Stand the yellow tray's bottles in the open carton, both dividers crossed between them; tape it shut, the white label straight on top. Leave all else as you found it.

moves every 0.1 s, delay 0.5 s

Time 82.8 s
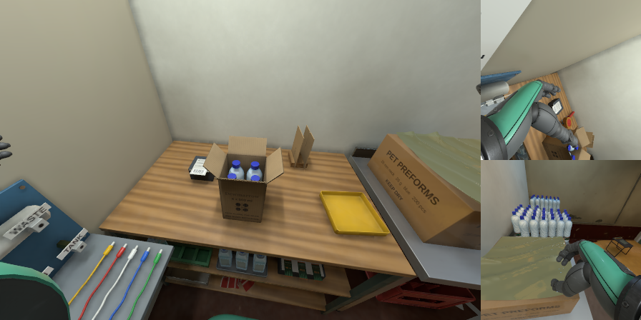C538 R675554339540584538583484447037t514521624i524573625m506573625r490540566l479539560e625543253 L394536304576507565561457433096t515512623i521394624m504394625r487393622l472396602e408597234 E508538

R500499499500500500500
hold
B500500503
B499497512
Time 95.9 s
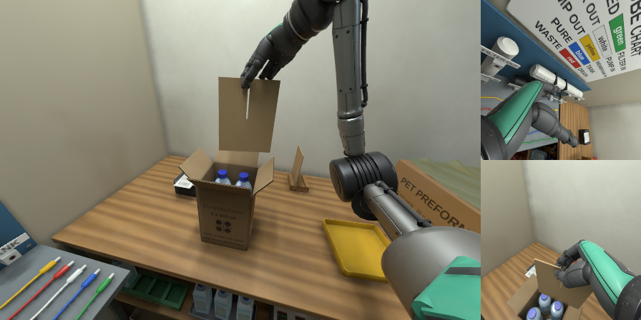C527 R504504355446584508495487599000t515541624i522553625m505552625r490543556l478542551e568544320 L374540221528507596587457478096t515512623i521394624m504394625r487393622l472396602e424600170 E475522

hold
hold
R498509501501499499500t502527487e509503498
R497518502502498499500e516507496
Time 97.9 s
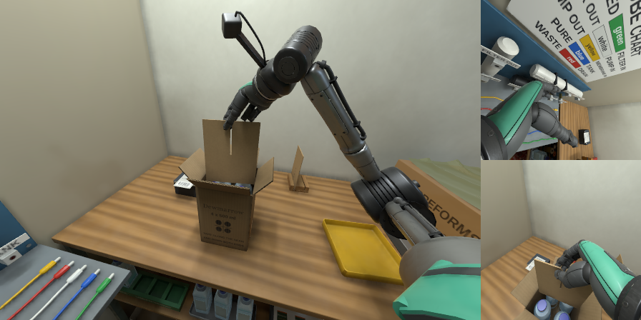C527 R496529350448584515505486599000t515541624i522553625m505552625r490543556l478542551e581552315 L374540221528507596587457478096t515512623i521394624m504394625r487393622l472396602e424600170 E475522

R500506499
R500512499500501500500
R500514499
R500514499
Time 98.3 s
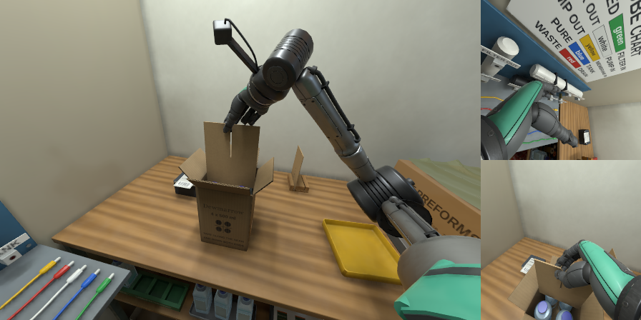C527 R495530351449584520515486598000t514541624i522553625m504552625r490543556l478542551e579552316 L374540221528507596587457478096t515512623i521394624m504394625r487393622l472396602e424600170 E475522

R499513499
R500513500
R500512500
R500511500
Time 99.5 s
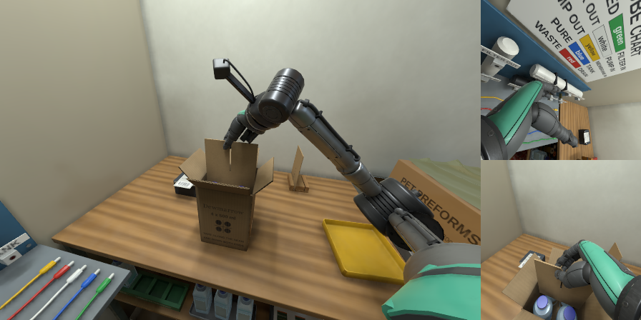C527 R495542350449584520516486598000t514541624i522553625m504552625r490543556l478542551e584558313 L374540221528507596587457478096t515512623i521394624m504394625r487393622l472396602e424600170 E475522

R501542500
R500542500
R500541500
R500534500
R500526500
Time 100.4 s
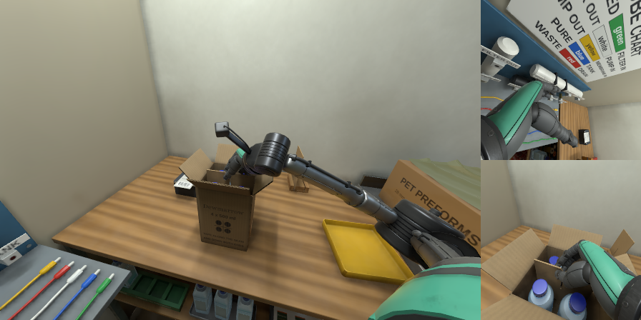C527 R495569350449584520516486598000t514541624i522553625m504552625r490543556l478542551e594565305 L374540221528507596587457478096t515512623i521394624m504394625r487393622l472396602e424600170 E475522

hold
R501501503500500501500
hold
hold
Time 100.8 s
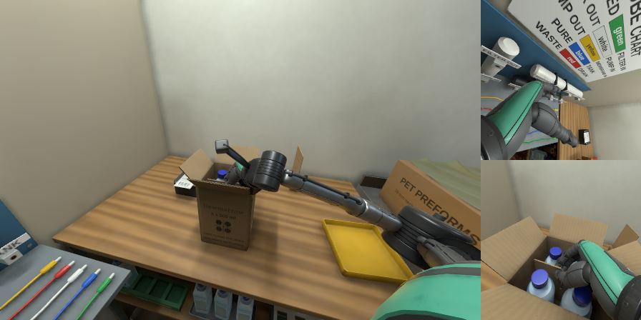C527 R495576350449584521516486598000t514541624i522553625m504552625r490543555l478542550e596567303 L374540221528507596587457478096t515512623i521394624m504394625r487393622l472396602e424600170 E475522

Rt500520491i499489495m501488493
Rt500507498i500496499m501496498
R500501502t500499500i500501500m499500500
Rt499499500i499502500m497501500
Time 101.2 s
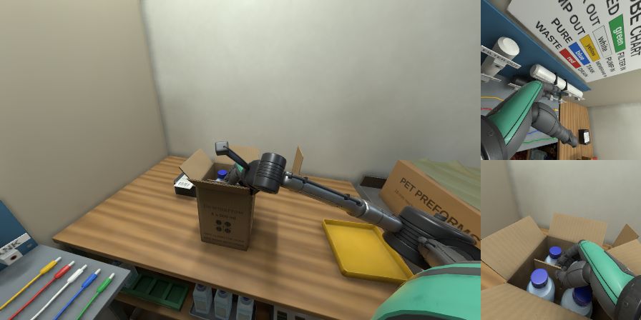C527 R495576350449583521516485597000t514541624i522553625m504552625r490543555l478542550e596567303 L374540221528507596587457478096t515512623i521394624m504394625r487393622l472396602e424600171 E475522

Rt499499500i499502500m498502500
Rt499499500i499502500m499503500
Rt500496500i500505500m499507500r500499502l500499501
Rt500495500i501505500m501506500r500497504l501497503
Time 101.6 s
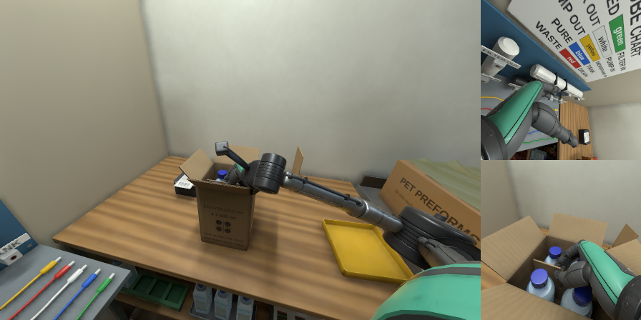C527 R495576350449583522516485597000t515539624i523554625m507552625r490543555l478542550e596567302 L374540221528507596587457478096t515512623i521394624m504394625r487393622l472396602e424600171 E475522

R501500502t501496500i502503500r499499507l500499504
Rm502502500r499499507l500499504
Ri501500500r499502509l500500506
Rr500501509
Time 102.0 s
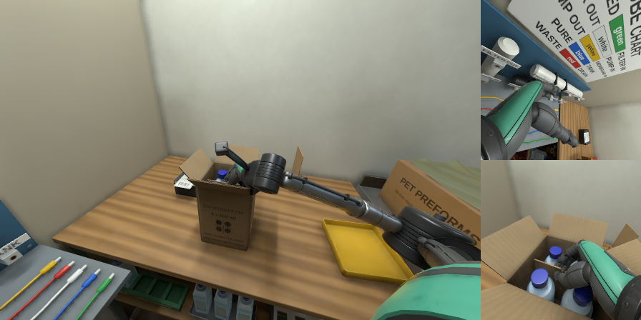C527 R495576350449583521516485597003t514537624i521556625m504555625r490543555l478542550e596567302 L374540221528507596587457478096t515512623i521394624m504394625r487393622l472396602e424600170 E475522

Rr500501509
Rr500501507
Rr500501504
Rr500501503
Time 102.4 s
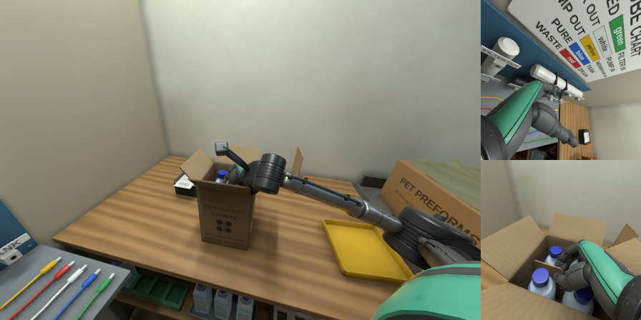C527 R495576350449583521516485597012t514533624i523560625m506561625r490540561l478540555e596567303 L374540221528507596587457478096t515512623i521394624m504394625r487393622l472396602e424600171 E475522

hold
R501498503r500501502
R501486503r500501501
R501470503r500501500
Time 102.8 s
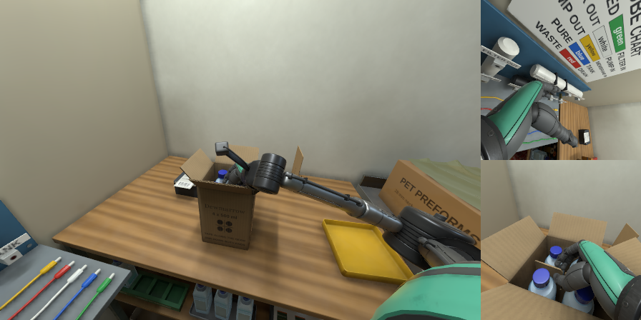C527 R495576350449583521516485597012t515533624i524560625m506561625r490540570l478539559e596567302 L374540221528507596587457478096t515512623i521394624m504394625r487393622l472396602e424600170 E475522

R500460502r500501499
R500457500r500500495
R502453501500499499500r500500498l500500501
R505452504501497498500r500500498e489481513
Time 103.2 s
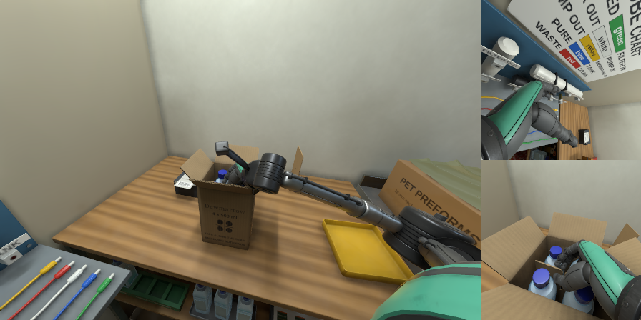C527 R495576350449583521516485598012t515533624i524560625m506561625r490540571l478539559e596567302 L374540221528507596587457478096t515512623i521394624m504394625r487393622l472396602e424600170 E475522

R514462513504494494500r500500498
R523476521507490490500
R528488525508488489500
R530494526508488489500
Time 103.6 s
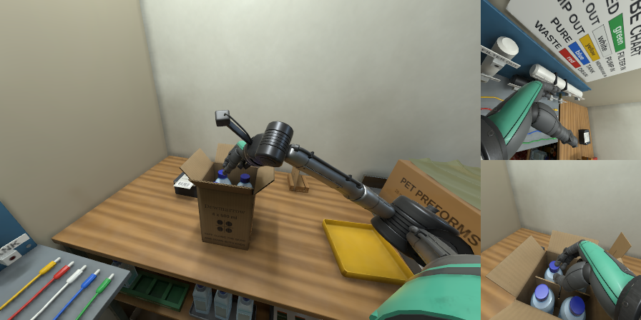C527 R495559350449583521516485598012t515533624i524560625m506561625r490541569l478539559e592564306 L374540221528507596587457478096t515512623i521394624m504394625r487393622l472396602e424600170 E475522

R529498527509488489500
R528499527509488488500
R529499526509488488500
R529500526508488489500
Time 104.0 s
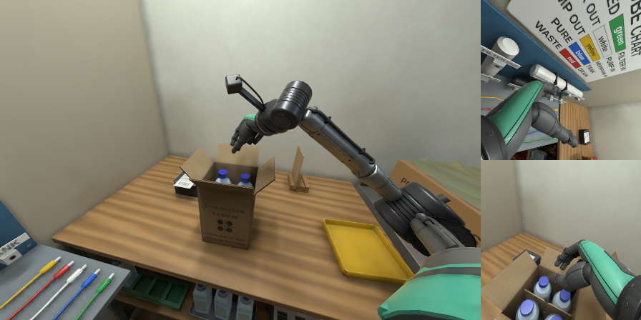C527 R502545357456587522504478597012t515533624i524560625m506561625r490541567l478539560e592557309 L374540221528507596587457478096t515512623i521394624m504394625r487393622l472396602e424600170 E475522

R529500526508488489500
R529500526509488488500
R529499526509488488500
R528500526508488488500
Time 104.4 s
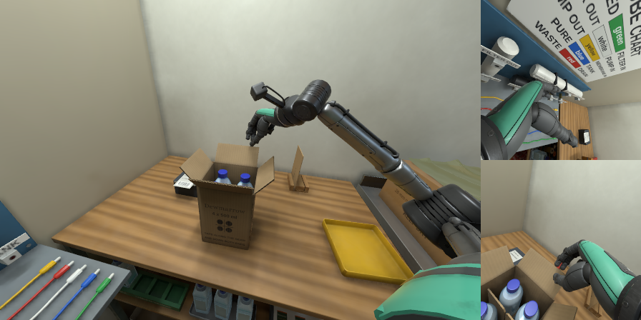C527 R515545369467591525482467593012t515533624i524560625m506561625r490541566l478539560e602553303 L374540221528507596587457478096t515512623i521394624m504394625r487393622l472396602e424600170 E475522

R529500526508488488500
R529500526509487488500
R529500526509487488500
R529501525509488488500
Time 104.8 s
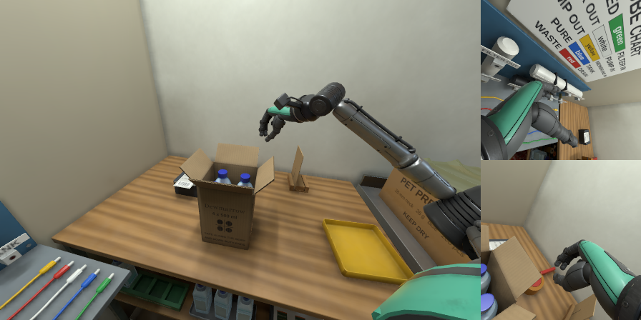C527 R527545380477592531460461583012t515533624i524560625m506561625r490541566l478539560e607551298 L374540221528507596587457478096t515512623i521394624m504394625r487393622l472396602e423600170 E475522

R528501525509488488500
R528501526508488488500e491498509
R529500526508488488500e488498511
R530500526509488488500
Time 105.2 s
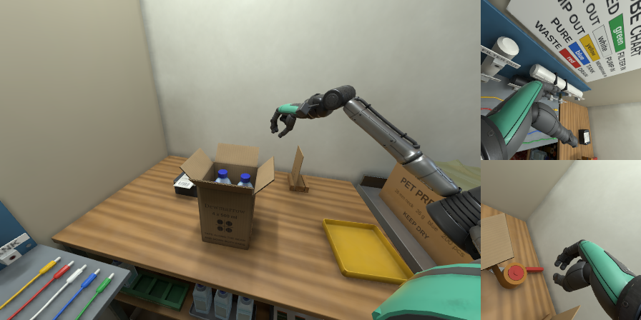C527 R540545392486591539439461569012t515533624i524560625m506561625r490541566l478539560e607550298 L374540221528507596587457478096t515512623i521394624m504394625r487393622l472396602e424600170 E475522

R529501526509488488500
R529501526509488488500
R529502525508488488500
R529505525508488488500
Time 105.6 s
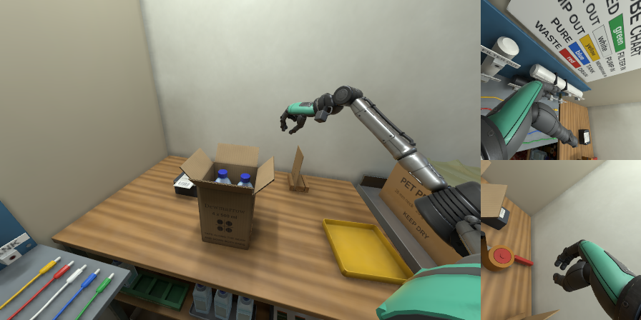C527 R552545403493588548422466552012t515533624i524560625m506561625r490541566l478539560e604550301 L374540221528507596587457478096t515512623i521394624m504394625r487393622l472396602e424600170 E475522

R526512523508489488500
R524519521507490489500
R518530515505493492500
R509542508503496496500
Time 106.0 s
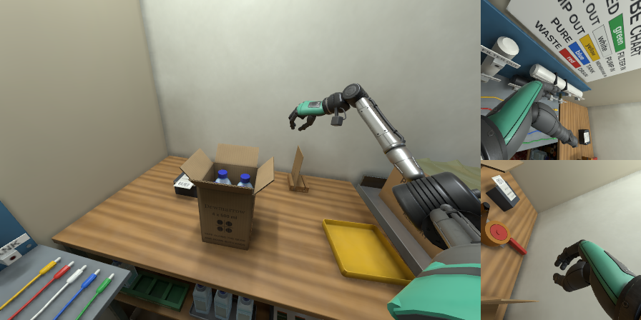C527 R565545415498582558409474533012t515533624i524560625m506561625r490541566l478539560e597549307 L374540221528507596587457478096t515512623i521394624m504394625r487393622l472396602e424600170 E475522

R505540503
R503521501
hold
R500499499
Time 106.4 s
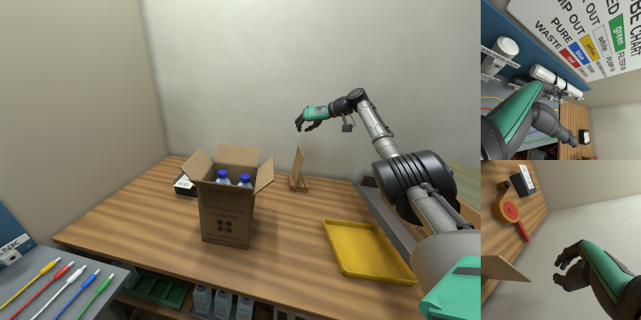C527 R575551424499575566402486515012t515533624i524560625m506561625r490541566l478539560e586541314 L374540221528507596587457478096t515512623i521394624m504394625r487393622l472396602e424600170 E475522

hold
hold
R500511499t500495500i500505500m500505500
R500521497501501500500
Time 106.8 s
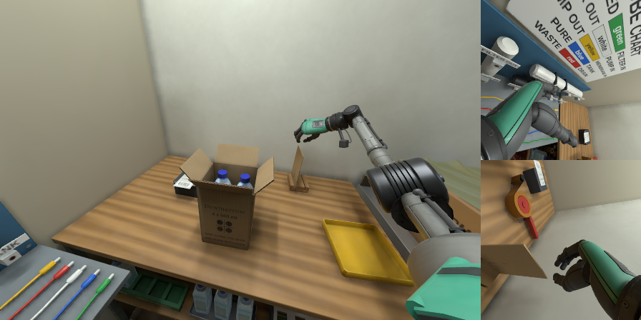C527 R577563426500574567402488513012t515533624i524560625m506561625r490541566l478539560e585545314 L374540221528507596587457478096t515512623i521394624m504394625r487393622l472396602e423600170 E475522

R501525496
R501522497m500501500
R500518498
R499513499
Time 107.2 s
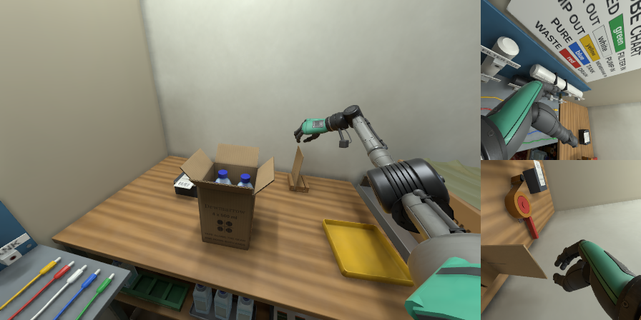C527 R577563426500574567402488513013t515533624i524560625m506561625r490541566l478539560e586545314 L374540221528507596587457478096t515512623i521394624m504394625r487393622l472396602e424600170 E475522

R500507500
R500502500
hold
hold
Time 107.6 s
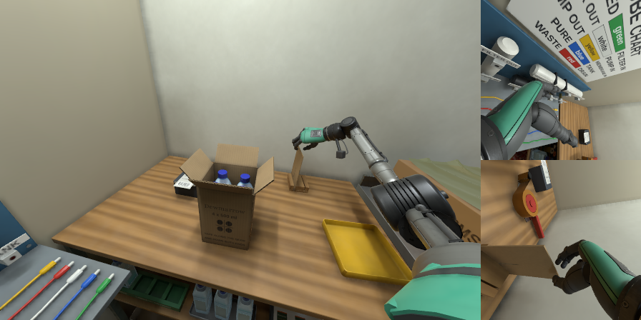C527 R577573424500574568402488514022t515528624i524565625m506566625r490541566l478539560e589553311 L374540221528507596587457478096t515512623i521394624m504394625r487393622l472396602e424600170 E475522

Rt500503500i500498500m500497500
Rt500505500i500496500m500495500
Rm500495500
Rt500504500i500496500m500495500
Rt500504500i500496500m500495500
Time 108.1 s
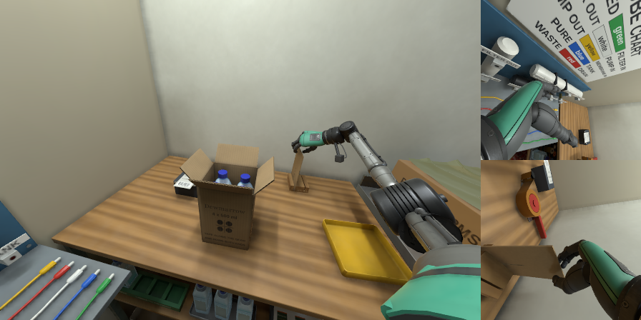C527 R577576424500574568402488514022t515528624i524565625m506566625r490541566l478539560e590555310 L374540221528507596587457478096t515512623i521394624m504394625r487393622l472396602e424600170 E475522

Ri500496500m500495500
Rt500504500i500496500m500495500
Rt500504500i500496500m500495500
Rt500504500i500495500m500495500
Rt500502500i500495500m500499499
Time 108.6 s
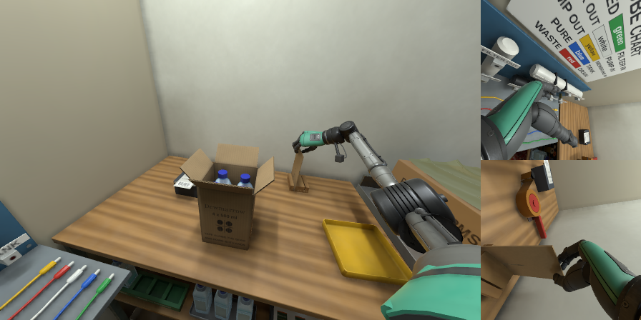C527 R577576424500574568402488514012t515533624i524561625m506560625r490541566l478539560e590555310 L374540221528507596587457478096t515512623i521394624m504394625r487393622l472396602e424600170 E475522

Rt500501500m500498499
Rt501512496i499496498m500493496r500500498l501500499
Rt503523490i498492495m499488493r500500497l501500497
Rt504531485i497488493m498484491
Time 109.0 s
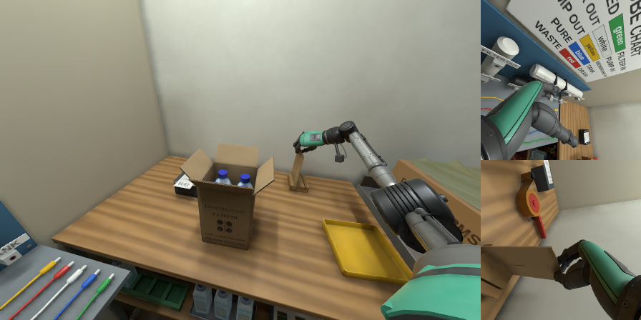C527 R577576424500574568402488514003t515537624i524556625m506554626r490541566l478539560e590555310 L374540221528507596587457478096t515512623i521394624m504394625r487393622l472396602e424600170 E475522

Rt504529486i497488494r500500497l501500497
Rr500500497l501500498
Rl500500498
Rr500500497l500500498
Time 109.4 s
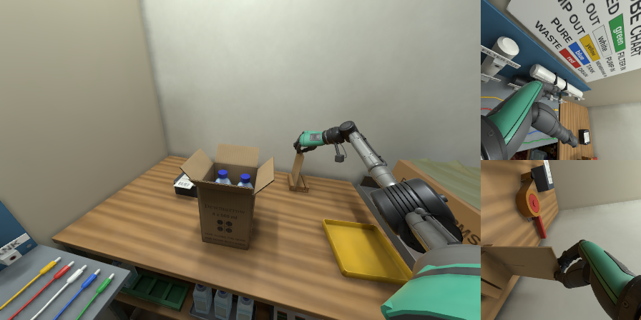C527 R577576424500574568402488514000t515538625i524552625m506553626r490541566l478539560e590555310 L374540221528507596587457478096t515512623i521394624m504394625r487393622l472396602e424600170 E475522

hold
R500498500r500500497l500501498
R500487500
R500475500t504528486m496484491r500501498l500501498
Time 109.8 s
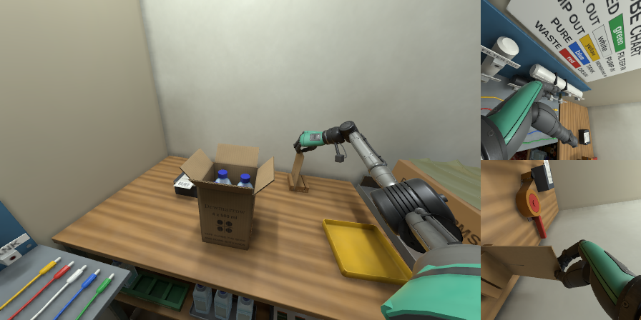C527 R577576424500574568402488514000t515540624i524552624m509553625r490540562l479539556e590555310 L374540221528507596587457478096t515512623i521394624m504394625r487393622l472396602e424600170 E475522

R499468499
R497465497
R492459493500501500500m499485492r499501499l500501499e507488498
R487452488500502500500
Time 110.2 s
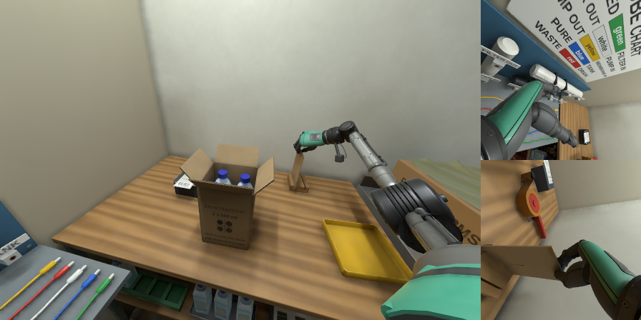C527 R577576424500574568402488514000t515540624i524552624m509553625r491540559l479540554e590555310 L374540221528507596587457478096t515512623i521394624m504394625r487393622l472396602e424600170 E475522

R483449484500502500500
R482448483500502500500r500501499
R481449483500502500500
R481449483500502500500
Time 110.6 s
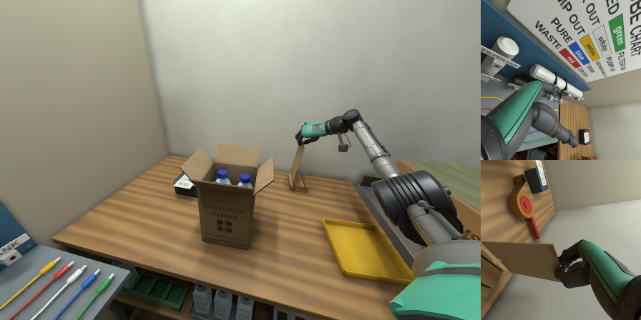C527 R577564424500574568402488514000t515540624i524553624m505552625r491541557l479541552e589550312 L374540221528507596587457478096t515512623i521394624m504394625r487393622l472396602e424600170 E475522

R480450482500502500500
R479451481500503500500
R476454479500503500500
R474456477500503500500
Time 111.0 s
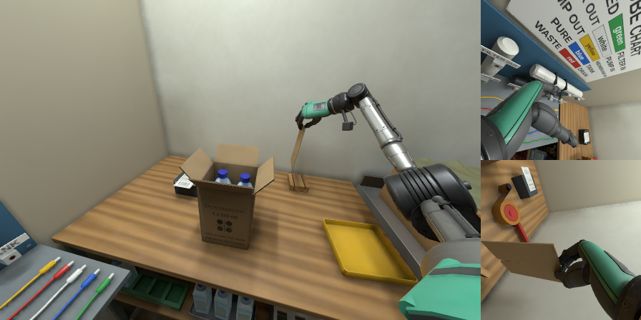C527 R570543418503574568402488517000t515540624i524553624m505552625r490542557l478542551e593545310 L374539221528507596587457478096t515512623i521394624m504394625r487393622l472396602e423600170 E475522

R471461474500503500500e495484502
R468465471500503500500
R466471469500504500500
R463477467499504501500
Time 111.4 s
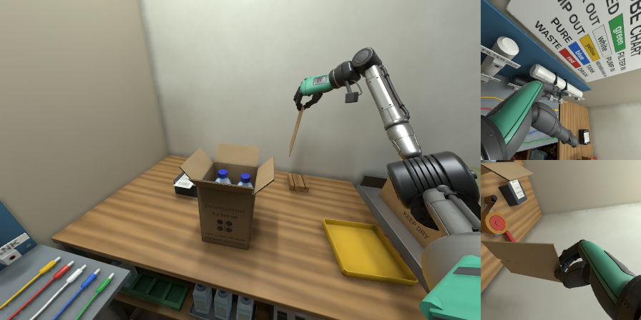C527 R562522410505574568403488521000t515540624i524553624m505552625r490542556l478542551e591539311 L374540221528507596587457478096t515512623i521394624m504394625r487393622l472396602e423600170 E475522

R461485466499505501500
R460490465500505500500
R460495464500505500500
R460497464500504500500
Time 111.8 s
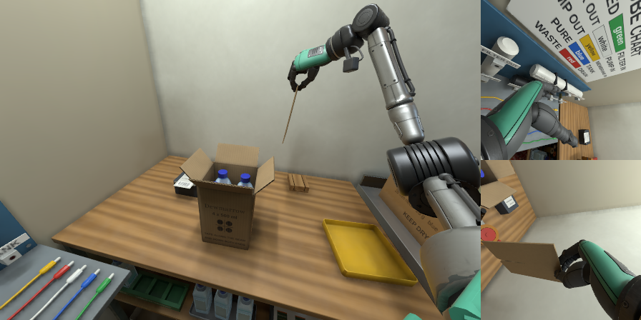C527 R550505399509573567404488525000t515540624i524553624m505552625r490542556l478542551e588533312 L374540221528507596587457478096t515512623i521394624m504394625r487393622l472396602e424600170 E475522

R459499464499504500500
R460500464499505500500
R462503466500504500500
R466506469500503500500e485494504
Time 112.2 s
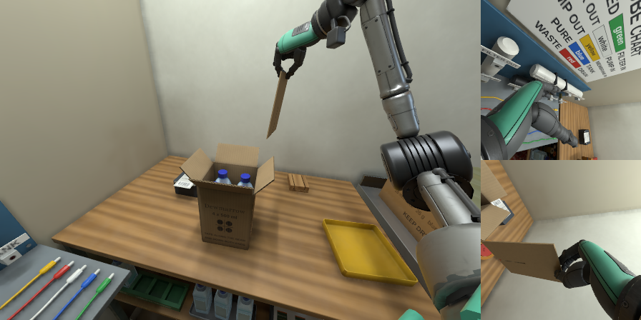C527 R534498385513574566406488532000t515540624i524553624m505552625r490542556l478542551e585531314 L374540221528507596587457478096t515512623i521394624m504394625r487393622l472396602e424600170 E475522

R471510474499502500500e489498503
R475514478t503528486e490501503
R478517480
R481517483500500500500
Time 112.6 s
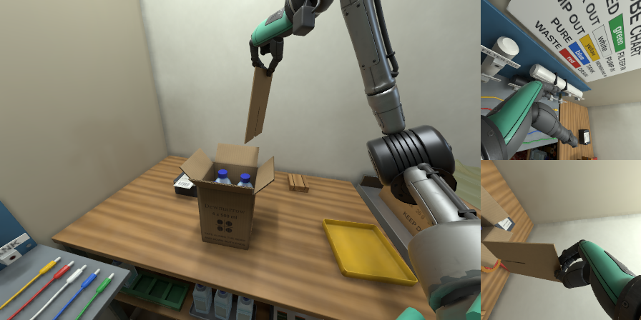C527 R517497369518574565409488539000t515540624i524553624m505552625r490542556l478542551e579530316 L374540221528507596587457478096t515512623i521394624m504394625r487393622l472396602e424600170 E475522

R488511490
hold
hold
hold
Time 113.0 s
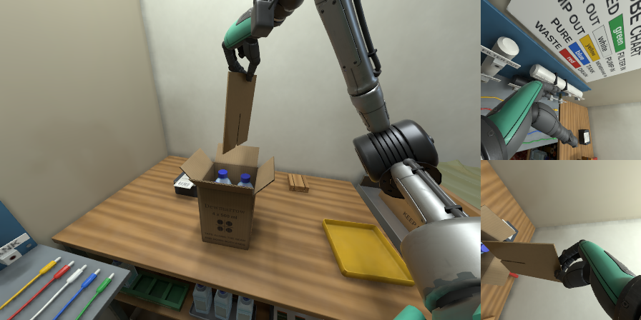C527 R505501357520574565410488542000t515540624i524553624m505552625r490542556l478542551e574529317 L374540221528507596587457478096t515512623i521394624m504394625r487393622l472396602e424600170 E475522

hold
R500508500499497498500
R500516499499495496500
R500521500499494495500
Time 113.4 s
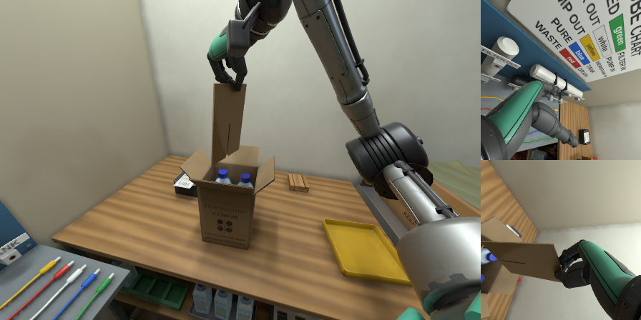C527 R499506352520573565410488542000t515540624i524553624m505552625r490542556l478542551e572530318 L374540221528507596587457478096t515512623i521394624m504394625r487393622l472396602e424600170 E475522

R500519500500494496500
R500512500500496497500
R500504499500498499500
hold
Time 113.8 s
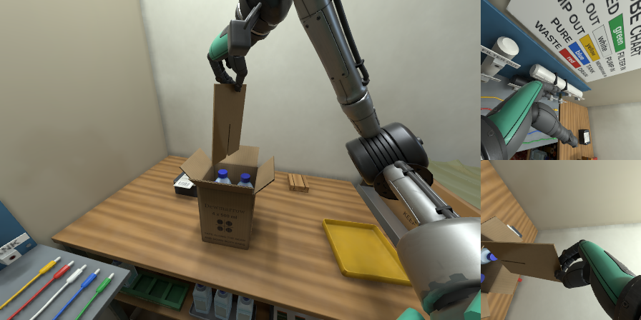C527 R499507352520574565409489540000t515540624i524553624m505552625r490542556l478542551e572531318 L374540221528507596587457478096t515512623i521394624m504394625r487393622l472396602e424600170 E475522

hold
R500503500
R500507501499500500500
R500512501
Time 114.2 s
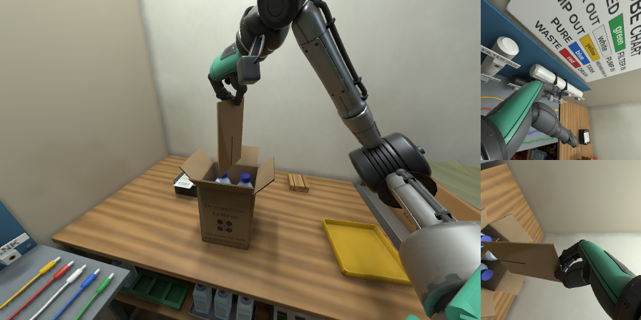C527 R499515352519573566406495533000t515540624i524553624m505552625r490542556l478542551e575535318 L374539221528507596587457478096t515512623i521394624m504394625r487393622l472396602e423600170 E475522

R500515500
R500519500
R500520500500499500500
R500515500500493500500
